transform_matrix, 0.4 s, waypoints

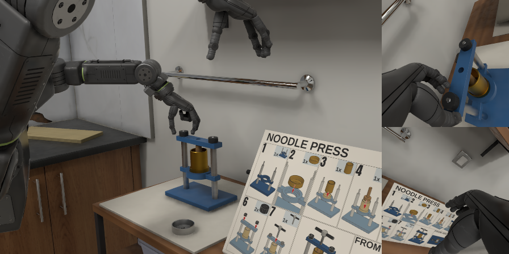R 523 -157 461, 0 0 -100, 100 0 0, 81, tips 13 -10 103, 18 89 104, 3 90 105, -11 90 102, -24 88 86. L 555 331 208, -1 0 -100, -95 32 1, 42, tips 13 -12 105, 20 -67 106, 5 -66 106, -8 -34 53, -18 -33 48. Base. Camera 191 -936 515, 28 93 -22, 95 -30 -4
right matrix: 0.001 1.000 -0.003 0.523 1.000 -0.001 -0.002 -0.157 -0.002 -0.003 -1.000 0.461; gripper: 0.081; thumb: 0.013 -0.010 0.103; index: 0.018 0.089 0.104; middle: 0.003 0.090 0.105; ring: -0.011 0.090 0.102; little: -0.024 0.088 0.086
left matrix: -0.324 -0.946 -0.008 0.555 -0.946 0.324 0.002 0.331 0.001 0.008 -1.000 0.208; gripper: 0.042; thumb: 0.013 -0.012 0.105; index: 0.020 -0.067 0.106; middle: 0.005 -0.066 0.106; ring: -0.008 -0.034 0.053; little: -0.018 -0.033 0.048
base: 0.000 0.000 0.000

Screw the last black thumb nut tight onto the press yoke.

right matrix: 0.001 1.000 -0.001 0.523 1.000 -0.001 -0.001 -0.158 -0.001 -0.001 -1.000 0.461
left matrix: 0.453 -0.892 -0.001 0.556 -0.892 -0.453 0.000 0.332 -0.001 0.001 -1.000 0.209; thumb: 0.013 -0.011 0.105; index: 0.020 -0.066 0.106; ring: -0.008 -0.034 0.055; little: -0.018 -0.033 0.050
